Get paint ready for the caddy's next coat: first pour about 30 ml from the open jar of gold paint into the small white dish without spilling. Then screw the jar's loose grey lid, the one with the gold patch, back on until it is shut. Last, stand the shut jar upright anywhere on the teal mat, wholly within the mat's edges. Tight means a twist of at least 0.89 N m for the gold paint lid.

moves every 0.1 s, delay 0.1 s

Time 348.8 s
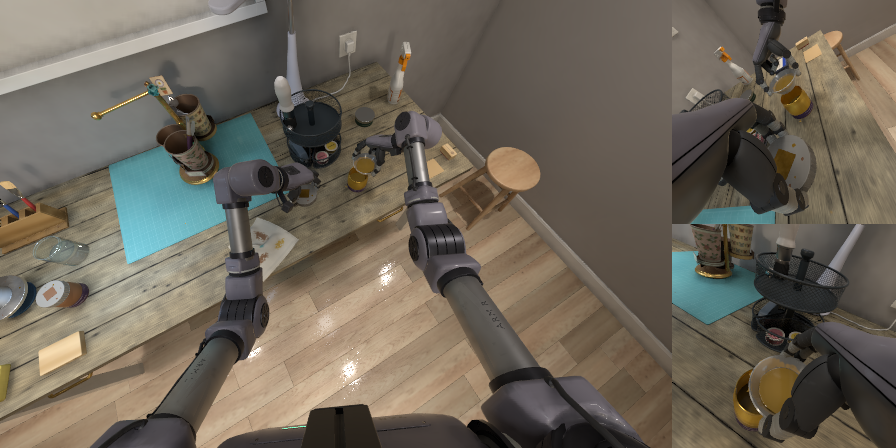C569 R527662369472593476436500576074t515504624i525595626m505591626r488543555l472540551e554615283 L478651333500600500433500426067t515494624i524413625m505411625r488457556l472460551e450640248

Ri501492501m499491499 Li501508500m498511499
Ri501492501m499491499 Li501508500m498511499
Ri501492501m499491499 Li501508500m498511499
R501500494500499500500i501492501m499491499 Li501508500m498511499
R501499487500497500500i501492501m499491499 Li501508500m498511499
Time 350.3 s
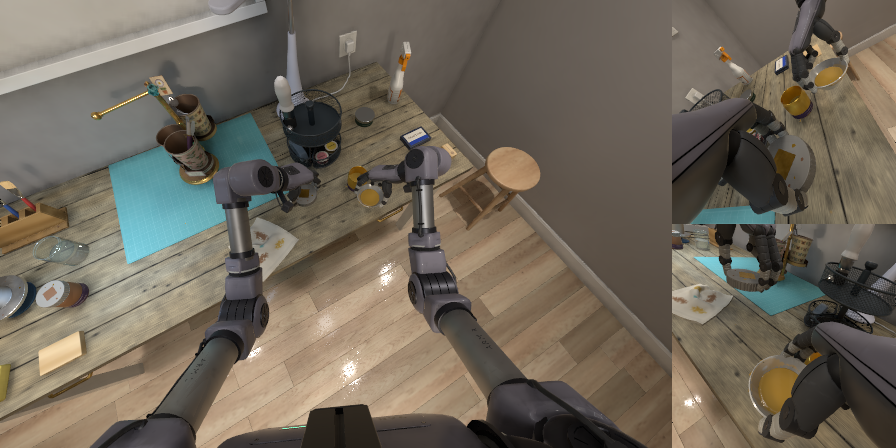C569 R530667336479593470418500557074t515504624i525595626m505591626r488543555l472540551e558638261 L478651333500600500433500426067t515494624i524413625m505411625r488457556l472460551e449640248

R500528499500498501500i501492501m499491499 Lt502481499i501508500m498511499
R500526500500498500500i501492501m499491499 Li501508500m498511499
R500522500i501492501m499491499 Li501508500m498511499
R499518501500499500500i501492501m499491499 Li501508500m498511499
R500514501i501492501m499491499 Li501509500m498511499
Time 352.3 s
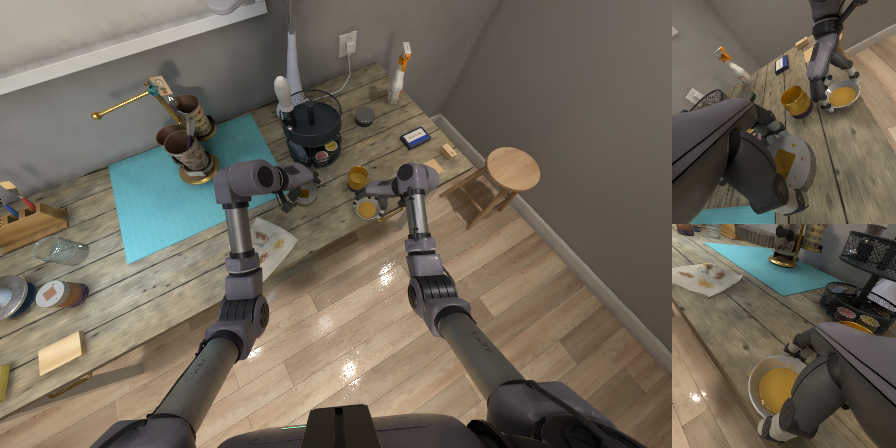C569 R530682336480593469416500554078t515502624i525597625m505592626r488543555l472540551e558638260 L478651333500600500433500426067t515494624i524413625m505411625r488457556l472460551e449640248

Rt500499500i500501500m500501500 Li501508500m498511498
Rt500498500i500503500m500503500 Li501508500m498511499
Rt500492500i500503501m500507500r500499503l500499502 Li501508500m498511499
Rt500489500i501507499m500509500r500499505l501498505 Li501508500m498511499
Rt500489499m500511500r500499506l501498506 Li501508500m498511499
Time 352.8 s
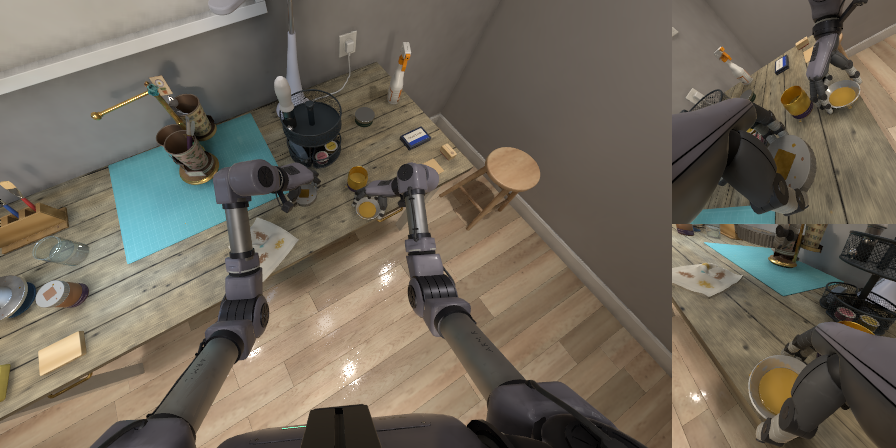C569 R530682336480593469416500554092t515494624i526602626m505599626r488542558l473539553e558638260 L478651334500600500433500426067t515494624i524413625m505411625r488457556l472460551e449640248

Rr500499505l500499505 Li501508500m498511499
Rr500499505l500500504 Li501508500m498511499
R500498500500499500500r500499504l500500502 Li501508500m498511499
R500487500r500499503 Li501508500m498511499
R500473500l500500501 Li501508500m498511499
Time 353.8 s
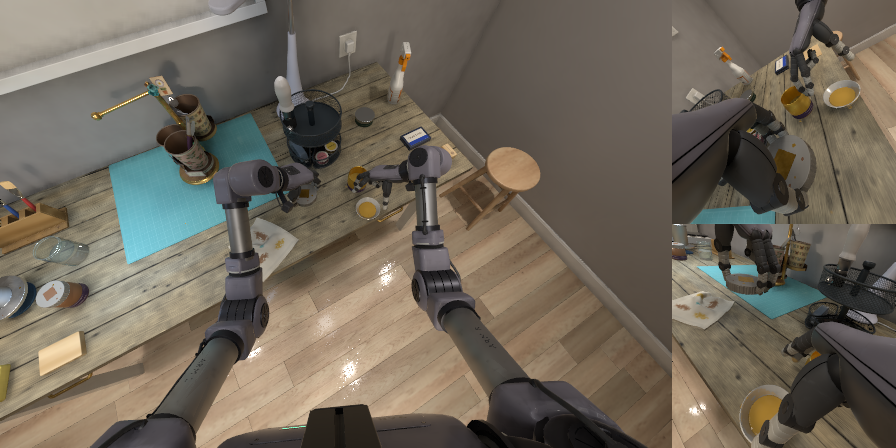C569 R530663341469589466422496562096t515488623i526603625m505606626r489540566l473538560e562634265 L478651334500600500433500426067t515494624i524413625m505411625r488457556l472460551e450640248

R501497526493514512500 Lt501481499i501508500m498511499
R501498526493514512500 Li501508500m498511499
R501498525493515512500 Li501508500m498511499
R501498525493515511500 Li501508500m498511499
R500499525493515511500 Li501508500m498511499
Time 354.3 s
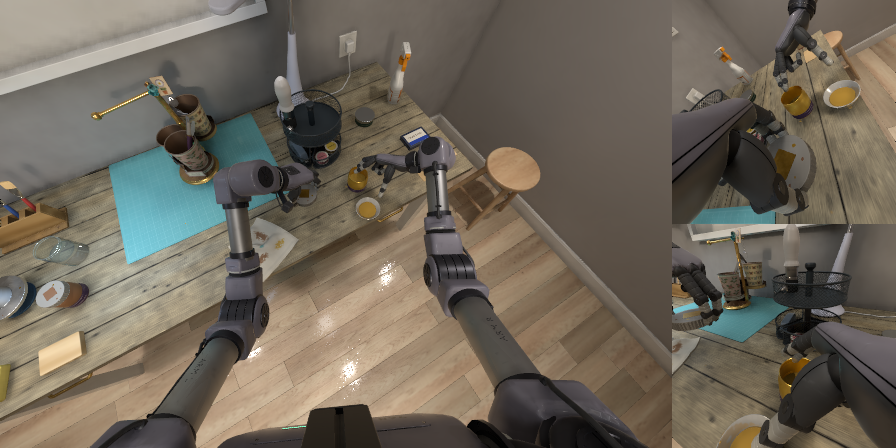C569 R529661355443575466442492581096t515488623i526603625m505606626r489540566l473538560e567628272 L478651333500600500433500426067t515494624i524413625m505411625r488457556l472460551e450640248

R500499525493515511500 Li501508500m498511499
R500501523494515511500 Li501508500m498511499
R498509517494515511500 Li501508500m498511499
R494520510493515511500 Li501508500m498511499
R492528503493514511500 Li502508500m498511499
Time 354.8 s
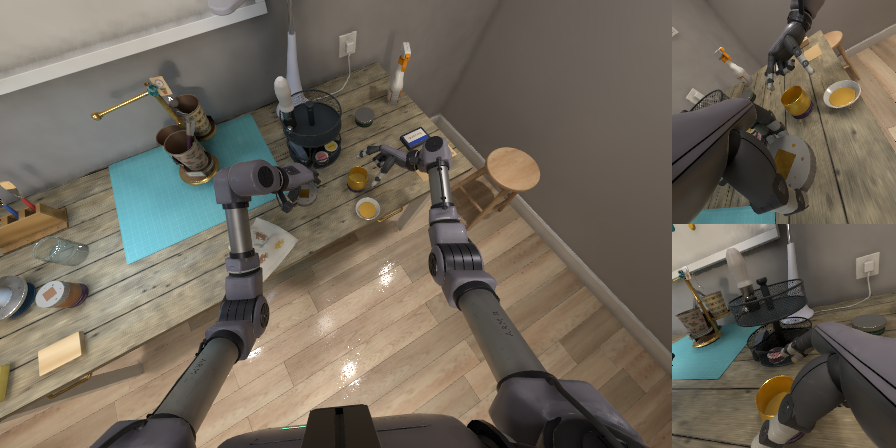C569 R527664365422557475466494594096t515488623i526603625m505606626r489540566l473538560e567625275 L478651333500600500433500426067t515494624i524413625m505411625r488457556l472460551e450640248

R491531499494513510500 Li502508500m498511499
R492528497495511508500 Li502508500m498511499
R493524498496509507500 Li502508500m498511499
R495518499497507505500 Li502508500m498511499
R496513499498505504500 Li502508500m498511499
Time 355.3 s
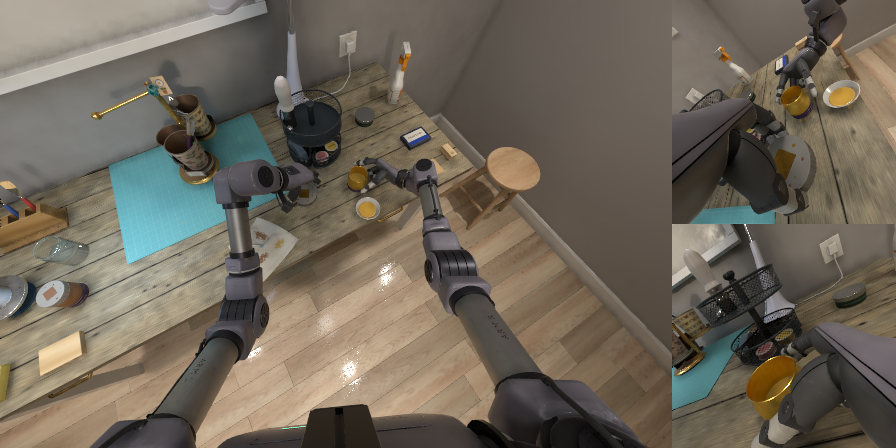C569 R523676365411543486484499599096t515488623i526603625m505606626r489540566l473538560e566628272 L478651334500600500433500426067t515494624i524413625m505411625r488457556l472460551e450640248

R497507499499503502500 Li502508500m498511499
Li502508500m498511499
R500500500 Li502508500m498511499
Li502508500m498511499
Rt500501501i500499500m500499500 Li502508500m498511499
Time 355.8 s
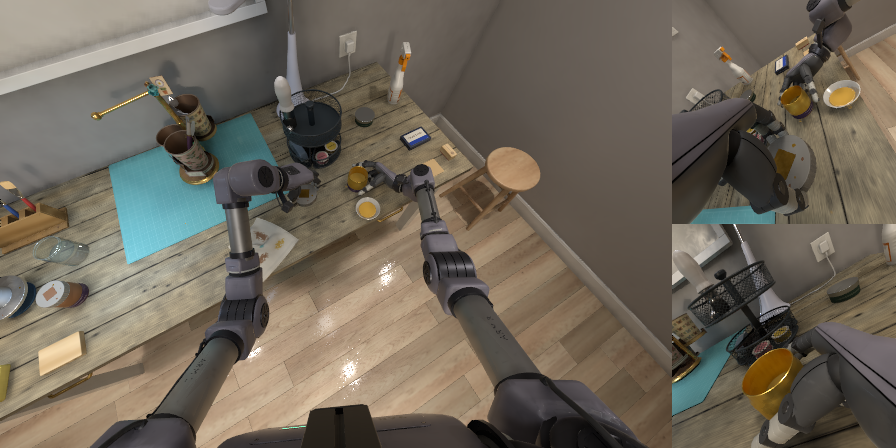C569 R522678365410541488487500599096t515488623i526603625m505606626r489540566l473538560e566628272 L478651334500600500433500426067t515494624i524413625m505411625r488457556l472460551e450640248

Rt500504501i500497500m500495500 Li502508500m498511499
Rt500506502i500497500 Li502508500m498511499
Rt500508501i500501499m500496500 Li502508500m498511499
Ri501507498m500496500 Li502508500m498511499
Rt500503500m500496500 Li502508500m498511499
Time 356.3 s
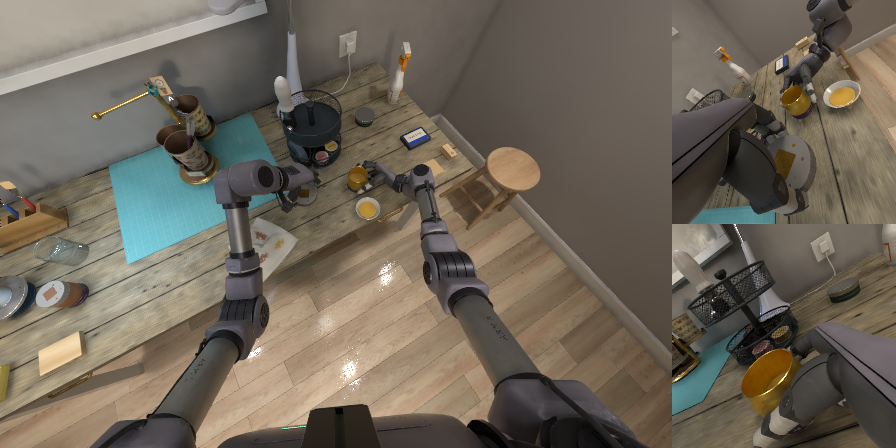C569 R522678365410541488487500599088t515495625i525596627m505600626r489540566l473538560e566628272 L478651333500600500433500426067t515494624i524413625m505411625r488457556l472460551e449640248

Rm500496500 Li502508500m498511499
Rt500501499m500496500 Li502508500m498511499
Rt500503499m500496499 Li502508500m498511499
Rt500504500m500496500 Li502508500m498511499
Rt500505500m500495500 Li502508500m498511499
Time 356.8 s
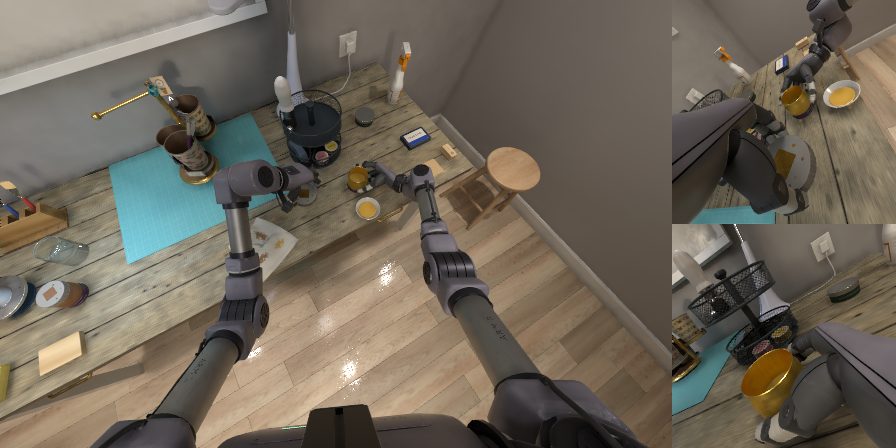C569 R522678365410541488487500599083t515500624i526602626m505594625r489540566l473538560e566628272 L478651333500600500433500426067t515494624i524413625m505411625r488457556l472460551e450640248

Rt500506500m500495500 Li502508500m498511499
Rm500495500 Li502508500m498511499
Rt500505500m500495500 Li502508500m498511499
Rt500506500i500499500m500497500 Li502508500m498511499
Rt500521499i500492502m500490499r500500498l500500498 Li502508500m498511499
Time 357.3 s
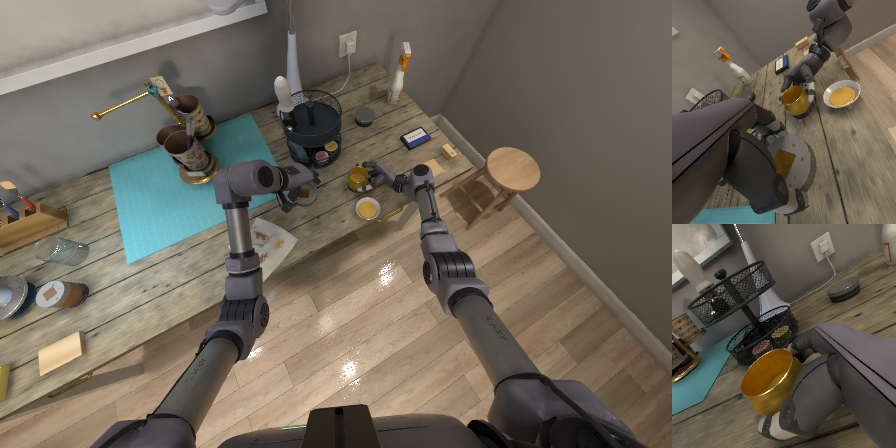C569 R522678365410541488487500599076t515505624i525601626m505589625r489540566l473538560e566628272 L478651333500600500433500426067t515494624i524413625m505411625r488457556l472460551e450640248

Rt502535496i499485503m500484498r500500497 Li502508500m498511499
Rt502537494i499486502m500480497l500500497 Li502508500m498511499
Rt503538493i499487501m500478496r500500497 Li502508500m498511499
Rr500500497l500500498 Li502508500m498511499
Rt503539492i500489501l500500498 Li502508500m498511499
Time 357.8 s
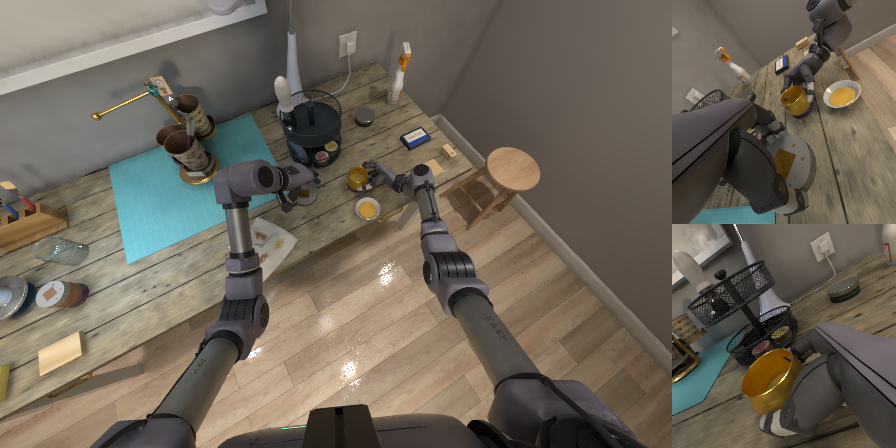C569 R522678365410541488487500599069t515507625i525593628m505588625r489540561l473538556e566628272 L478651334500600500433500426067t515494624i524413625m505411625r488457556l472460551e450640248

Rm500480496r500500497l500500498 Li502508500m498511499
Li502508500m498511499
Ri500490501r500501497l500501498 Li502508500m498511499
Li502508500m498511499
R499499499 Li502508500m498511499
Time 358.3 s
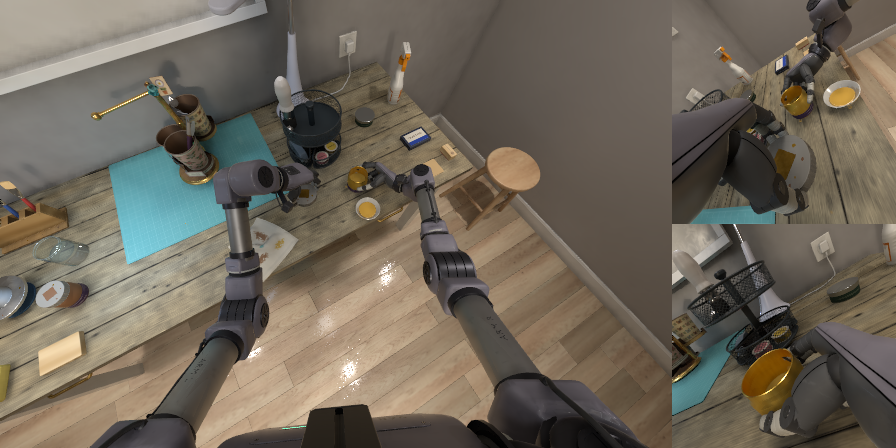C569 R522678365410541488487500599069t515507625i525593628m505588625r488541557l473539553e566628272 L478651334500600500433500426067t515494624i524413625m505411625r488457556l472460551e450640248

R492491496499498500500r500501499l500501498 Li502508500m498511499
R482483491499496499500 Li502508500m498511499
R470485484499492499500 Li502508500m498511499
R461492477500487500500t505539492r500501499l500501499 Li502508500m498511499
R457497473500485500500 Li502508500m498511499
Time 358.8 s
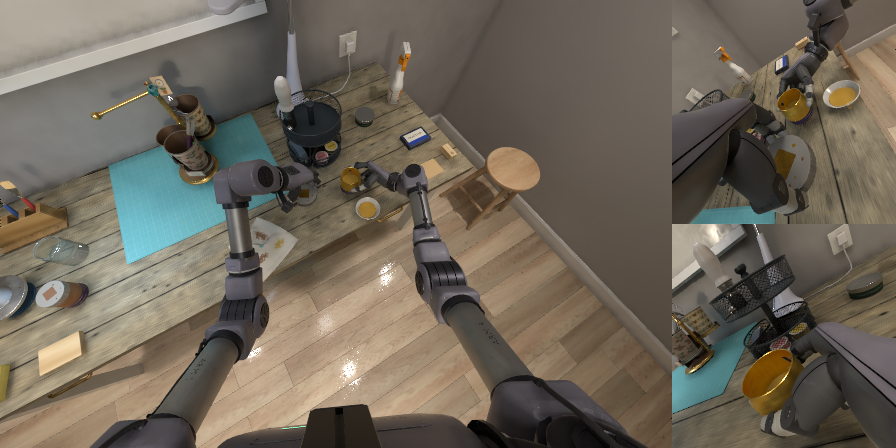C569 R511673358412542478476502597069t514507625i525593628m505588625r488542556l472540551e560633266 L478651333500600500433500426067t515494624i524413625m505411625r488457556l472460551e449640248

R454499471500484500500 Li502508500m498511499
R455500471500485500500 Li502508500m498511499
R456500472500485501500 Li502508500m498511499
R461500475500486501500 Li502508500m498511499
R465501478500487500500 L500501500i502508500m498511499
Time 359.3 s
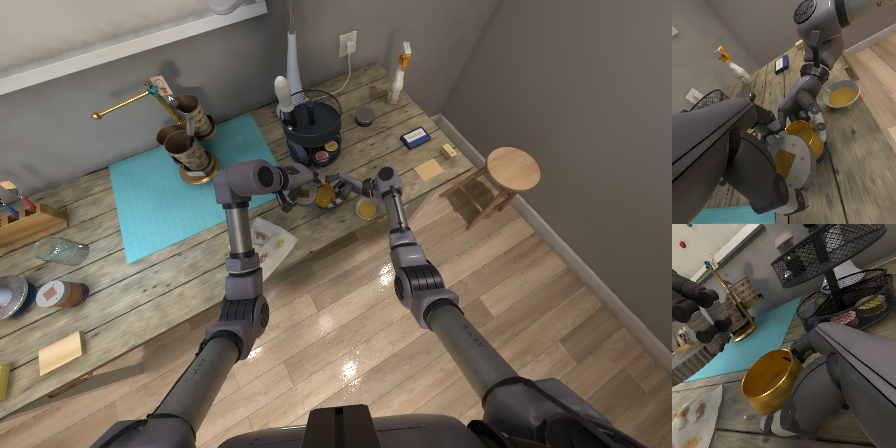C569 R489673342421542455451501587069t514507624i525593628m505588625r488543556l472541551e547633265 L478651333500600500433500426067t515494624i524413625m505411625r488457556l472460551e450640248

R473505483500490500500 L500510500i502508500m498511499
R480509487500493500500 L500519500i502508500m498511499
R487511491500495500500 L500523500i502508500m498511499
R492510495 L500522500i502508500m498511499
R496506498 L500518501500499500500i502508500m498511499
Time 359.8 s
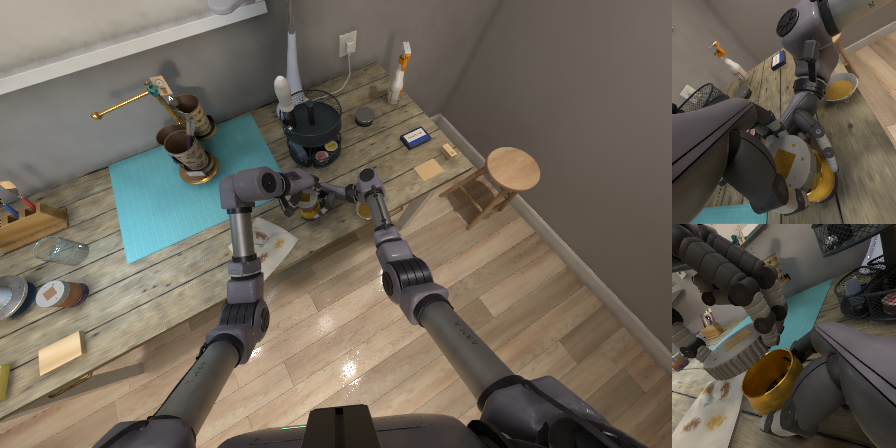C569 R479678335427541445440501580069t514507624i525593628m505588625r488543556l472541551e542629268 L478660334500600500433500426067t515494624i524413625m505411625r488457556l472460551e450641245

L500514500i502508500m498511499
L500508499i502508500m498511499
Rt506539492 L500503500i502508500m498511499
Li502508500m498511499
Li502508500m498511499
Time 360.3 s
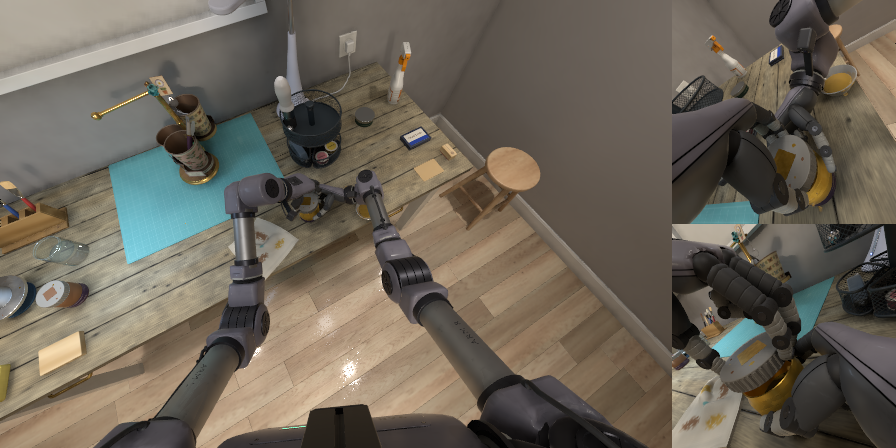C569 R478678335427542446440501580069t516507625i525593628m505588625r488543556l472541551e541629268 L478664334500600500434500425067t515494624i524413625m505411625r488457556l472460551e450642243

Li502508500m498511499
Li502508500m498511499
Li502508500m498511499
Li502508500m498511499
Li502508500m498511499
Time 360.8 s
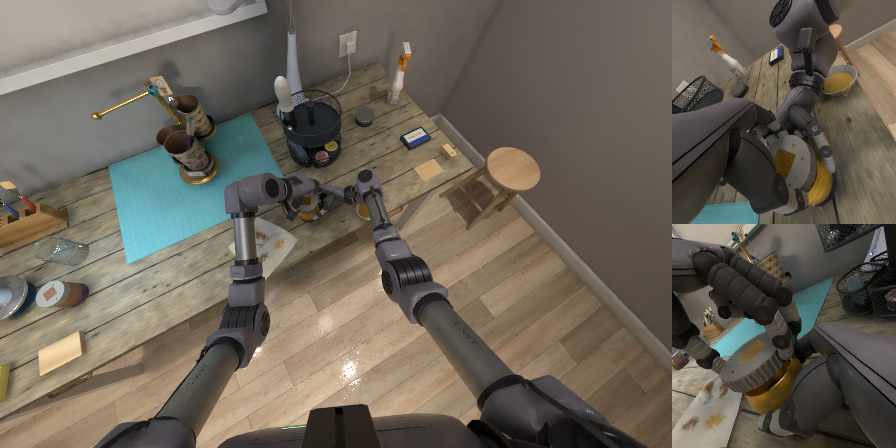C569 R478678335427542446441501580069t516507625i525593628m505588625r488543556l472541551e541629268 L478664334500600500434500425067t515494624i524413625m505411625r488457556l472460551e450642244

Li502508500m498511499
Rt503539492i500491501 Li502508500m498511499
L500502500i502508500m498511499
L500504500i502508500m498511499
L500506500i502508500m498511499
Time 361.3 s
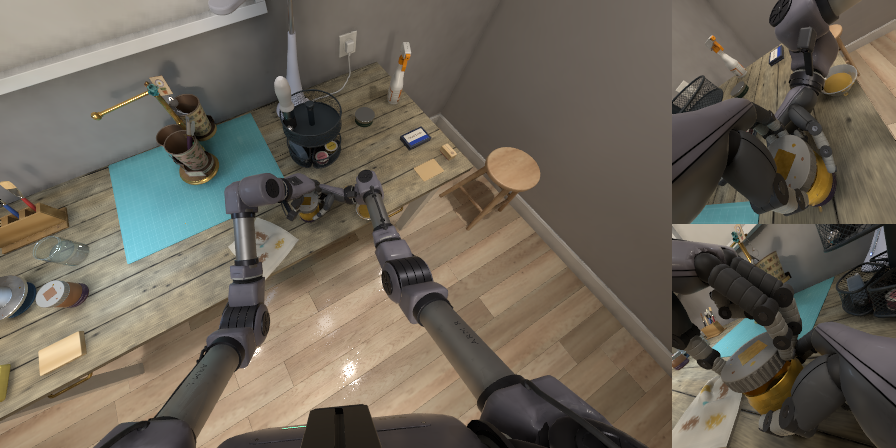C569 R478678335427542446441501580069t516507625i525593628m505588625r488543556l472541551e541629268 L478664334500600499434500425067t515494624i524413625m505411625r488457556l472460551e450642243

L500505500i502508500m498511499
L500505500i502508500m498511499
L500505500i502508500m498511499
L500506500i502508500m498511499
L500506500i502508500m498511499
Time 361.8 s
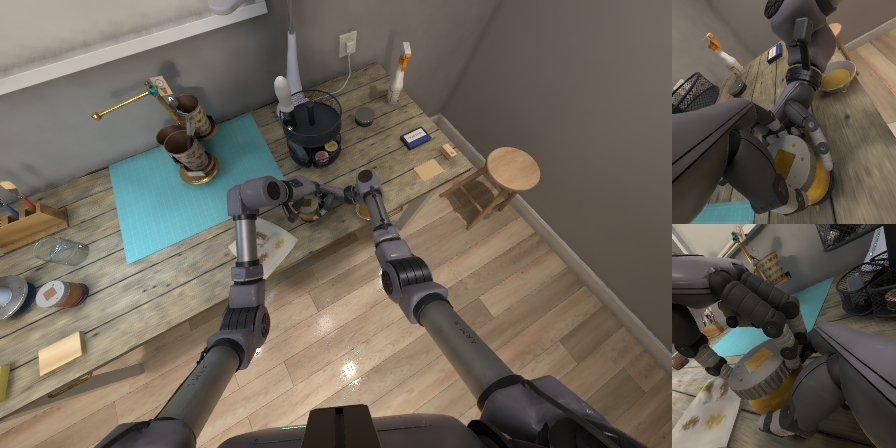C569 R478678335427542446441501580069t516507625i525593628m505588625r488543556l472541551e541629268 L478667334500600500434500425067t515494624i524413625m505411625r488457556l472460551e450643242

L500506500i502508500m498511499
L500505500i502508500m498511499
L500503500i502508500m498511499
Li502508500m498511499
Li502508500m498511499
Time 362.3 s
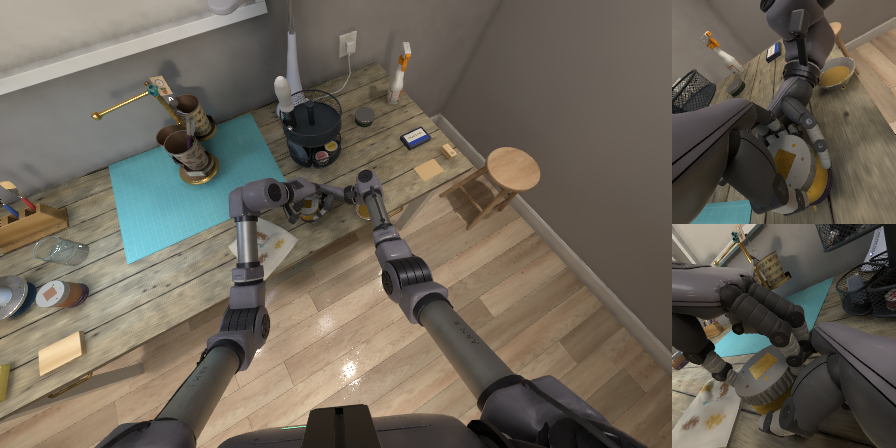C569 R478678335427542446441501580069t516507625i525593628m505588625r488543556l472541551e541629268 L478669334500600500434500425067t515494624i524413625m505411625r488457556l472460551e450643242

Li502508500m498511499
Li502508500m498511499
Li502508500m498511499
Li502508500m498511499
L500501500500502500500i502508500m498511499
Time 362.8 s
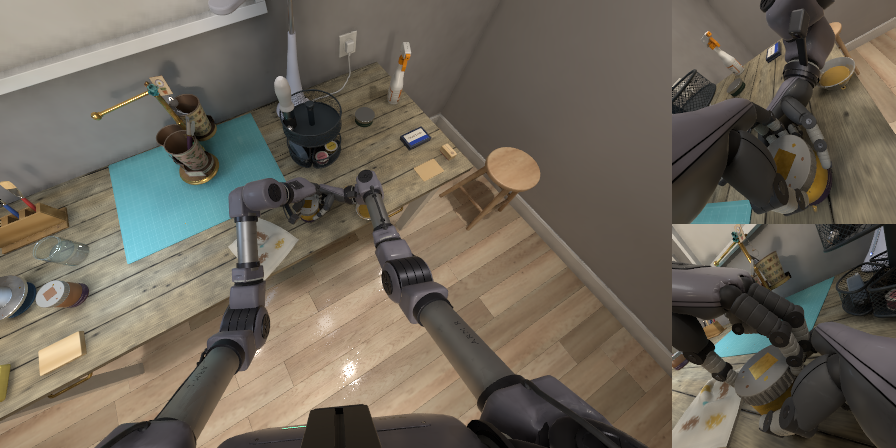C569 R478678335427542446441501580069t516507625i525593628m505588625r488543556l472541551e541629268 L478669334500600500434500425067t515494624i524413625m505411625r488457556l472460551e450643242

L499502499500515500500i502508500m498511499
L499502499500533500500t500481499i502508500m498511499
Rt503539493i500491501 L498501500499543500500i502508500m498511499
Ri500491501 L498501500499546500500i502508500m498511499
Rt503539492i500492501 L498501500500547500500i502508500m498511499
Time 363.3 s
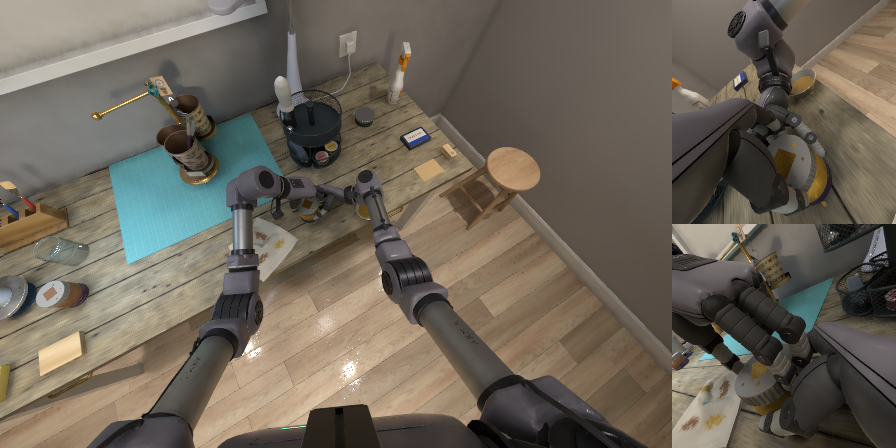C569 R478678335427542446441501581069t515507625i525593628m505588625r488543556l472541551e541629268 L478669333500600500404500471067t516494624i524413625m505411625r488457556l472460551e445636253

Ri500492501 L498501500500547500500i502508500m498511499
Ri500492501 L499501501499547500500i502508500m498511499
R501500500500499499500i500491501 L499501501499547500500i502508500m498511499
Ri500492501 L499501501500543500500i502508500m498510499
Rt504539492i500492501 L499501501500538501500i502509500m498511499
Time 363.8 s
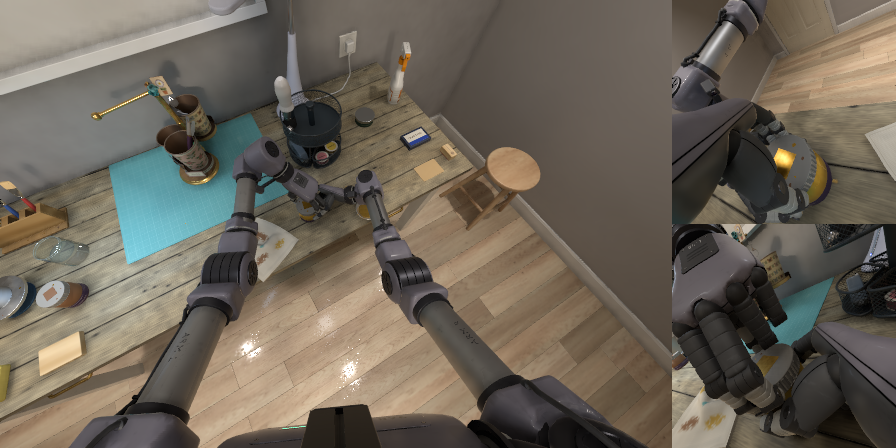C569 R478678335427542446440501580069t515507625i525593628m505588625r488543556l472541551e541629268 L477669334501600500413501550067t516494624i524413625m505411625r488457556l472460551e447617272

Ri500492501 L500501500500532501500i502509500m498511499
Ri500491501 L500501500500519500500i502509500m498511499
Ri500492501 Li502509501m498511499
Ri500492501m499480497 Li502508501m498511499
Ri500492501m499480497 L500501499500500501500i502509500m498511499
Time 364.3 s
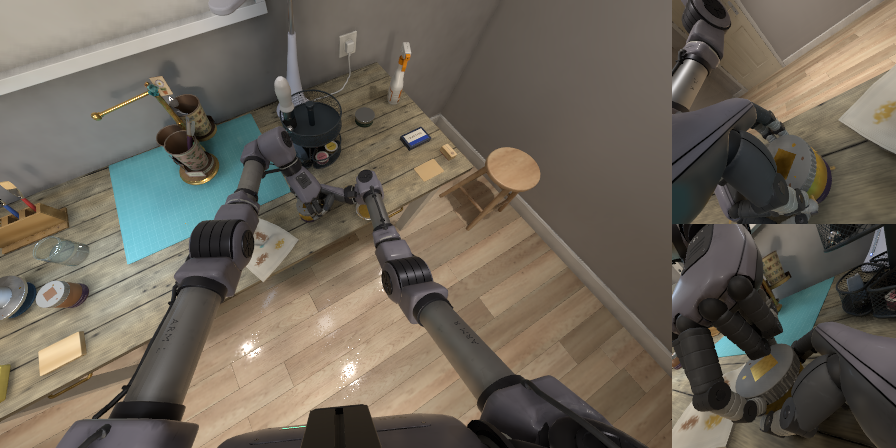C569 R479678335427542446440501580069t515507625i525593628m505588625r488543556l472541551e541629268 L477669334501600500432501573067t516494624i524413626m505411625r488457556l472460551e448603280

Ri500492501m499480497 Lt500479499i502510500m498512499
Ri500492501m499480496 Lt500476498i502511500m498513498
Ri500492501m499480496 Li502511500m498513498
Ri500492501m499480496 Li502510500m498513498
Ri500492501m499480497 Lt500483499i501507500m499509499
